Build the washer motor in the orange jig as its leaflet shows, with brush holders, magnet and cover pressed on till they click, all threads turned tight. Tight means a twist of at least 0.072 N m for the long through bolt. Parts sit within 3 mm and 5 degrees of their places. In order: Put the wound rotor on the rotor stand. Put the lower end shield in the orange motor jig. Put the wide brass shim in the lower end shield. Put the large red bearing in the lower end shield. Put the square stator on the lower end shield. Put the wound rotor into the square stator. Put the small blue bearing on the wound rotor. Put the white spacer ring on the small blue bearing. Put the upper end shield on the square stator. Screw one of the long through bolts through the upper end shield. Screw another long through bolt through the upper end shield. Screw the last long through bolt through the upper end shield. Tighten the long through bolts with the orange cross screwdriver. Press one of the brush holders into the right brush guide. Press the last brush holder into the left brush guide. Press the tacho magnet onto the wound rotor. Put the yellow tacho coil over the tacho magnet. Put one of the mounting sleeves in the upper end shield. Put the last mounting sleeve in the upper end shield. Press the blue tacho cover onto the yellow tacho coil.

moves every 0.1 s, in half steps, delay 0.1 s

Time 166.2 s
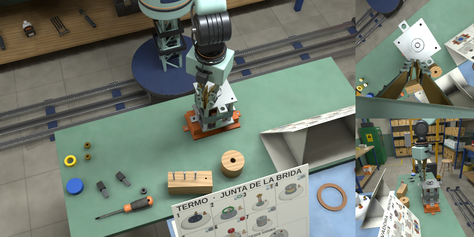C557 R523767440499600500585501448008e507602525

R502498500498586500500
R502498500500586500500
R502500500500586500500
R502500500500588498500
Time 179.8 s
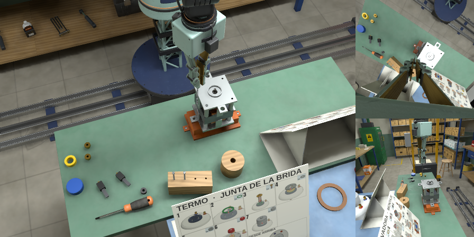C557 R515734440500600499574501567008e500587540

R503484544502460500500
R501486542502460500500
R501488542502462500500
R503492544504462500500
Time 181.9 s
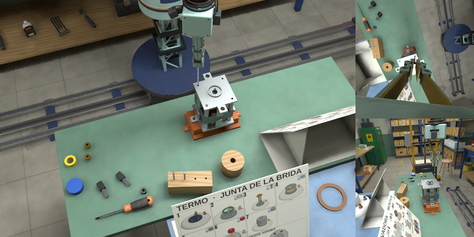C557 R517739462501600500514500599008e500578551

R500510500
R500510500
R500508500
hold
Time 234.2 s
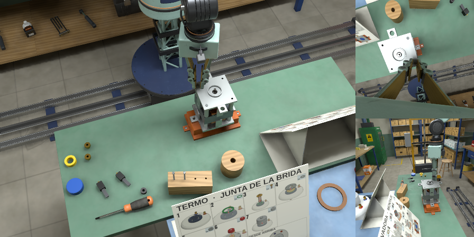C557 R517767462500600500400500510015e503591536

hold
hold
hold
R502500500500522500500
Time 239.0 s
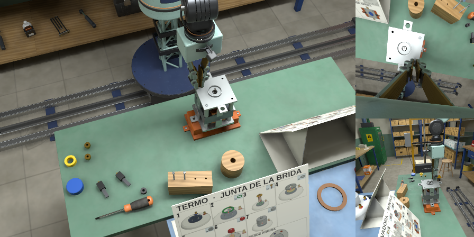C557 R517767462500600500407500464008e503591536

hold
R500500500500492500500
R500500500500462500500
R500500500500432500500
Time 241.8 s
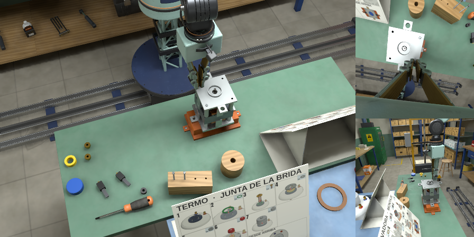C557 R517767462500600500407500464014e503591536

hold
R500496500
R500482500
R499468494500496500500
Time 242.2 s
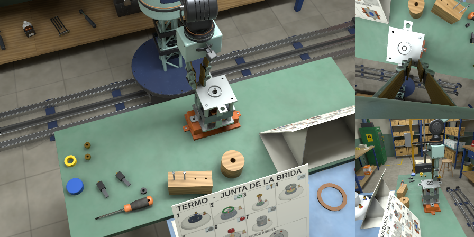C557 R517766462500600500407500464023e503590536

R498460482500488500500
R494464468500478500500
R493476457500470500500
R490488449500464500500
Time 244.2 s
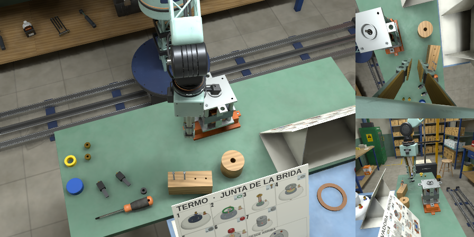C557 R508767413500600501500501400023e498617511

R489520445496462500500
R489518445496462500500
R489520445496462500500
R489520447498464500500
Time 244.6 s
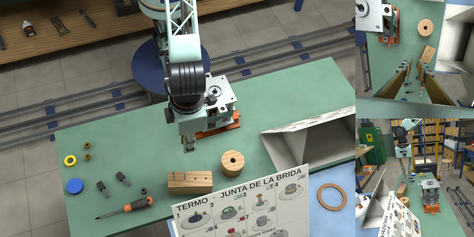C557 R506771400499600501531501405023e497631503

R490522449498466498500
R492522453496468499500
R493522461496472500500
R496518468496478500500
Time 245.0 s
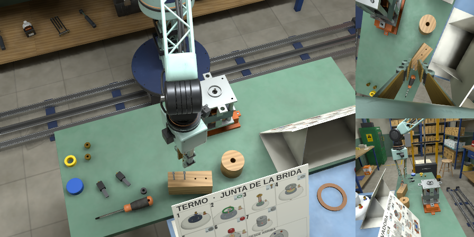C557 R504775392500600501550501414023e496640498

R497520478498486500500
R498516486498492500500
hold
hold
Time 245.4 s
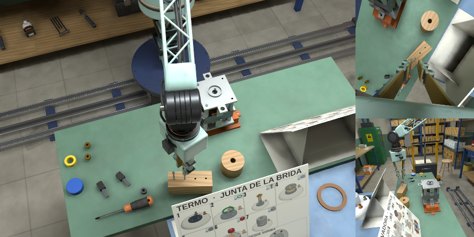C557 R504779388500600501559501419023e496647495

hold
R500500500498500500500
hold
hold
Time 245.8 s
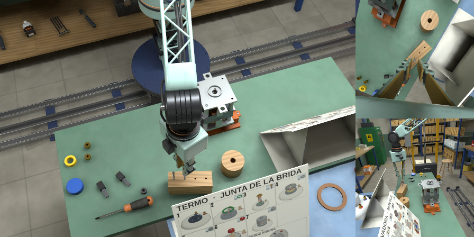C557 R504779388500600500559500419023e496646495

R500510500
R500524500
R500536500
R500538500
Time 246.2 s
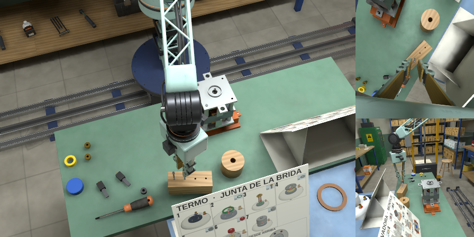C557 R504782388500600500559500419023e496647494

R500528500
R500520500
R500510500
hold
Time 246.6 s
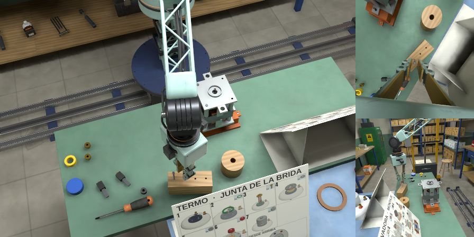C557 R504787388500600500559500419023e496650493

hold
hold
R500500500500500498477
hold
R498500500500500500500
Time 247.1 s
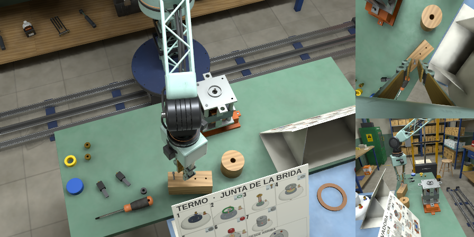C557 R504787388500600500559500419023e496650493

hold
hold
hold
R502498500
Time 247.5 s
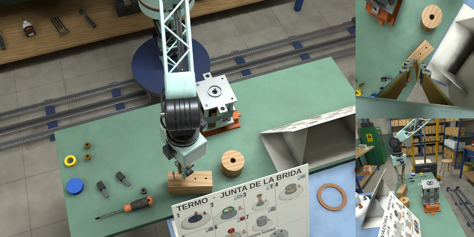C557 R504787388500600500559500419008e496650493

R502484500
R500466500
R500446500
R500436500
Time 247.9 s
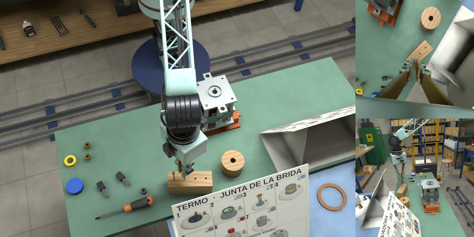C557 R504783388500600500559500419008e496648494

R500430500
R500430502502498500500
R505430507502492500500
R510430515502482500500
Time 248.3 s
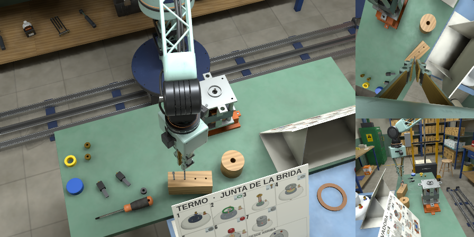C557 R504767388500600499560499420008e495639498

R517438524502472500500
R522448532502466500500
R524460533502462502500
R524464535502462502500
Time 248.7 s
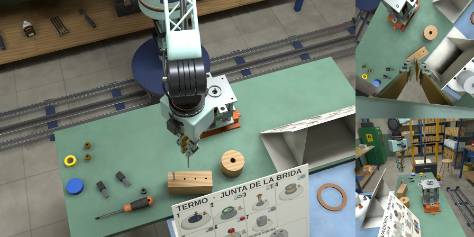C557 R508756394500600499577499436008e498628504

R524470535502462500500
R524472535502462500500
R524472533502460500500
R526476535502460500500
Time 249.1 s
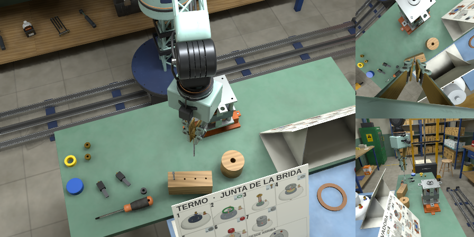C557 R512751400500600499590500457008e500622509

R525478535502462500500
R524478535502462500500
R524478533502462500500
R524480533504462500500
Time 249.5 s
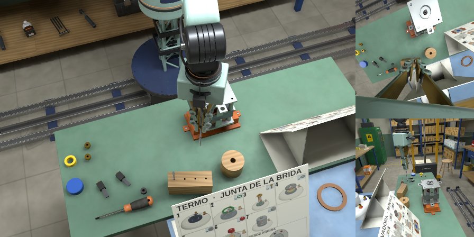C557 R518746407500600499599500484008e502614514

R524480533502462500500
R525480535502460500500
R524480535502460500500
R524480535502462500500
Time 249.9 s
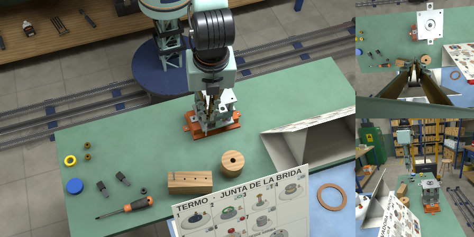C557 R523742415500600499599500512008e504608520

R524480535502462500500
R524480535502462500500
R524478533502462500500
R524482533502462500500
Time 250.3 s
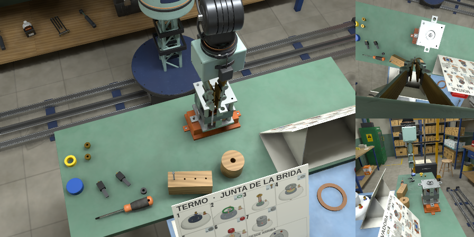C557 R528738423500600499591500542008e507600527

R524480535502462500500
R524480535502462500500
R526480535502462500500
R525482535502460500500
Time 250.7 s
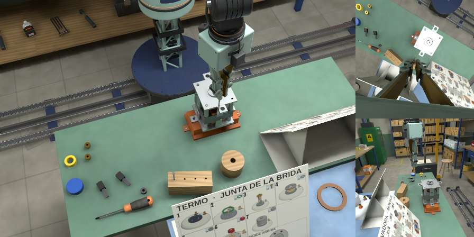C557 R533734429500600499578500563008e509596532

R524484533502460500500
R524484533502462500500
R524484533502462500500
R525488535502462500500
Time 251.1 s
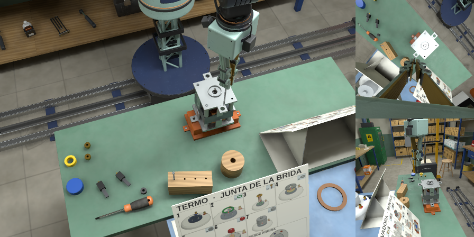C557 R538730436500600499557500582008e511591537

R524492535502462500500
R524494535502462500500
R524502533502464500500
R522508528502468500500
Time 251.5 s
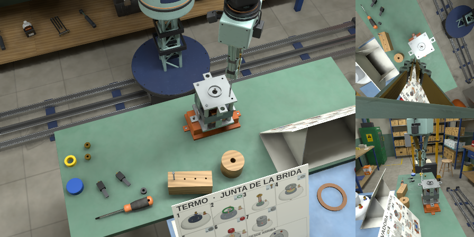C557 R543729443500600499532500595008e513587542

R515524522500474500500
R510536515500482500500
R505536509
R502528502
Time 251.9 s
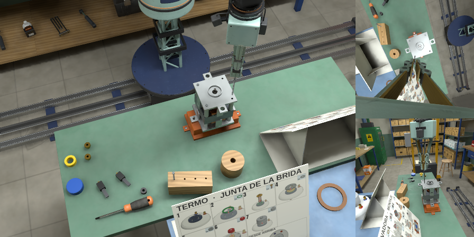C557 R545735447500600500516500599008e515587544

R500514500
R500506500
R500500500500498500500
hold
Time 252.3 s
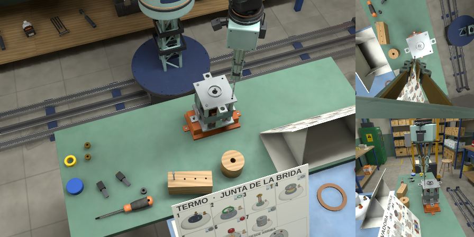C557 R545737448500600500516500599008e516588542

hold
hold
R500504500
R500508500500502498500
R500512500
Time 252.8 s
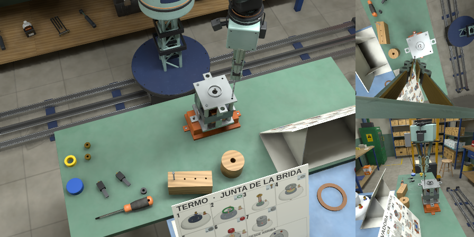C557 R545738447500600500515500599008e516588542

R500512502
R500510502
R500510500
R500510500
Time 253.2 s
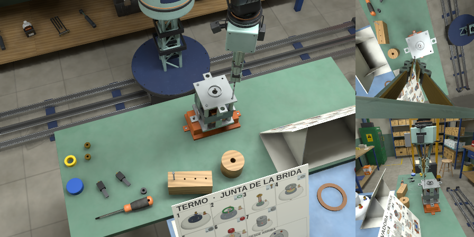C557 R546740448501600500516500599008e516589541

R500510500
hold
hold
hold
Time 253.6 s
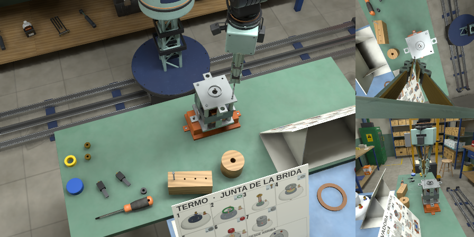C557 R545741448501600500516500599008e516590541

R500514500
R500528500
R500546498
R500552500
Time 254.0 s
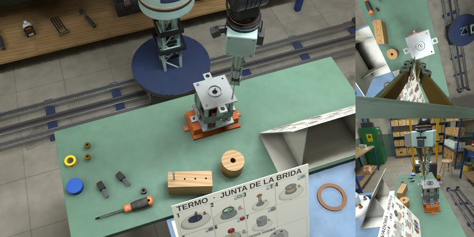C557 R546745448501600500516500599008e516591539

R500558500
R500558500
R500556500
R500554500498498498500
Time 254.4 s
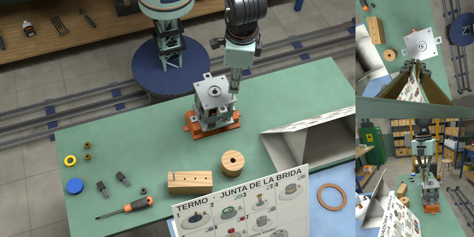C557 R545758448501600500516500599008e518597533

R500546500
R498532502498500500500
R500522500
R500516500
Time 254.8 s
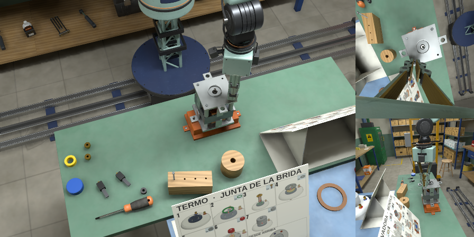C557 R545766448501600499516500599008e519600530

R500508500
hold
hold
hold
R500502500500506500500
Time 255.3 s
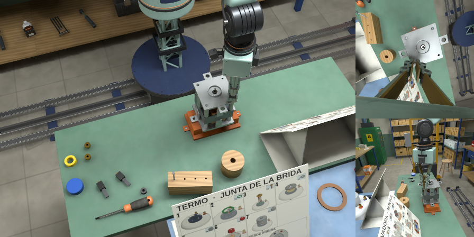C557 R545767448501600499516501599008e519601530

R500502500500532500500
R500502500500564500500
R500502500500580500500
R500502500500584500500
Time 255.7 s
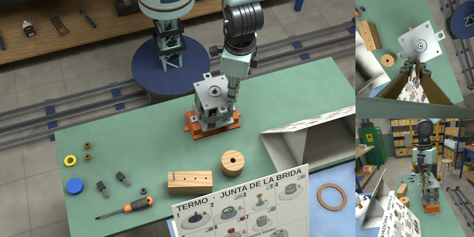C557 R545767448501600499537501593008e519600530

R500502500500584500500
R500502500500586500500
R500502500500586498500
R500502500500584498500
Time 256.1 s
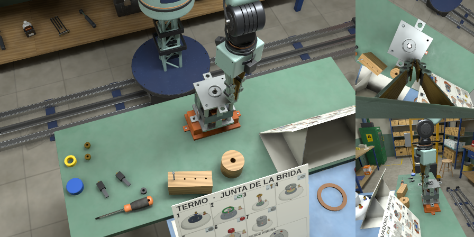C557 R545767448499600498587501549008e520600530

R500502500500584500500
R500500500502584500500
R500500500500584500500
R500500500500584498500
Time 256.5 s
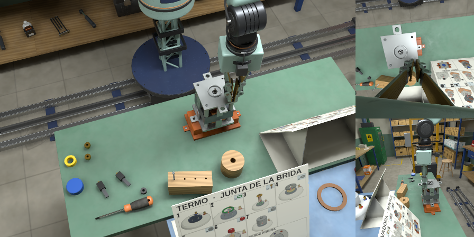C557 R545767448499600499600501499008e520601530

R500500500500584498500
R500500500500584498500
R500500500500582500500
R500500500500582500500
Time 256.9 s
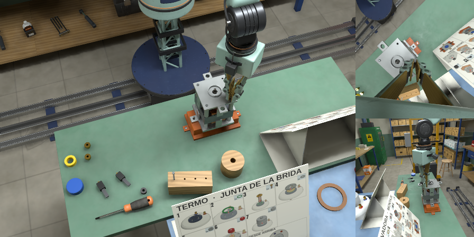C557 R545767448499600499577500436008e520601529

R500500500500584500500
R500500500500586500500
R500500500500586500500
R500500500500586500500
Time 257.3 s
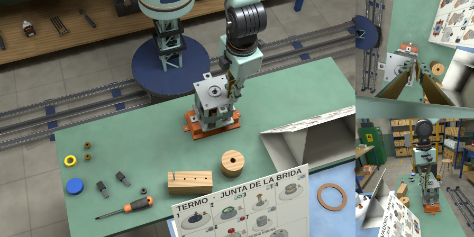C557 R545767448498600500534501406008e520601529

R500500500498586500500
R502500500500586500500
R500500500500586500500
R500500500500586498500
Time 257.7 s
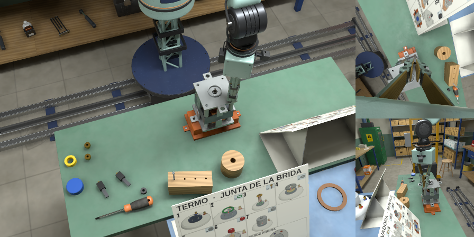C557 R545767448499600501465501406008e520602529

R500500500498586500500
R502500500500586500500
R502500500500570500500
R500500500500538500500
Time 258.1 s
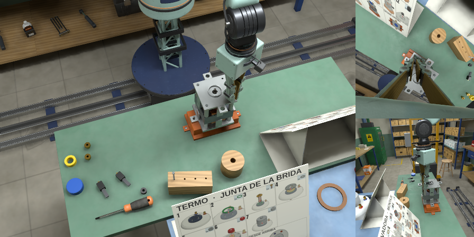C557 R545767448500600501422500438008e520602529

hold
hold
R502500500500502500510
R502500500500502500507
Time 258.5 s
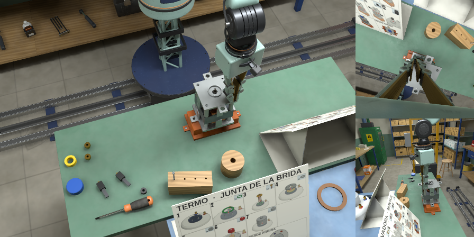C557 R545767448500600501412500452008e520602529

hold
hold
hold
hold
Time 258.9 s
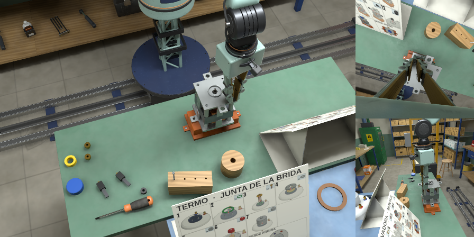C557 R545767448500600501412500453015e520602529

R500502498498496500500
R500502498498468500500
R500502500498436500500
R500502500500418500500
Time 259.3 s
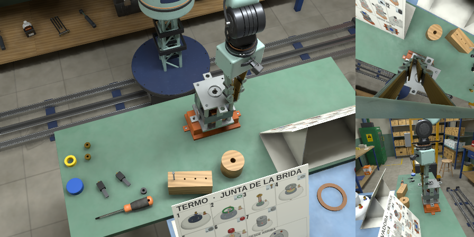C557 R546767447500600500424500435015e520601529

R500502502500414500500
R500502500500412500500
R500502502500412500500
R498502500500414500500
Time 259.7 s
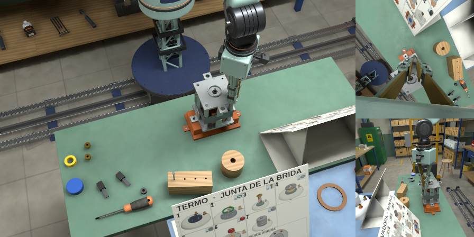C557 R546767447500600500470500405015e520601529

R498502500500414500500
R498502500500414500500
R500502500500414500500
R500502500500414500500
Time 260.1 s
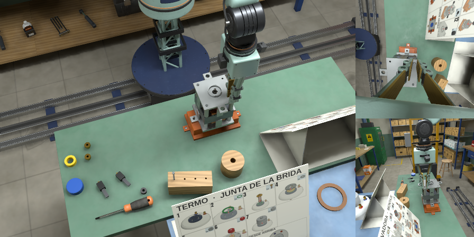C557 R546767447500600500531500405015e520601529

R500502500500414500500
R500502500500414500500
R500502498500412500500
R500502498500412500500
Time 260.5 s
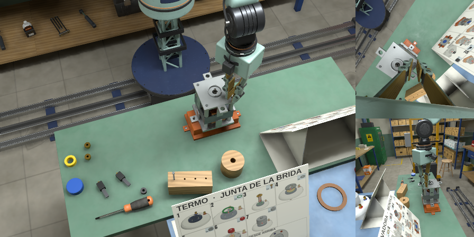C557 R546767448500600500580500441015e520601529

R500502500500414500500
R500502500500414500500
R500502500500414500500
R500502498500412500500
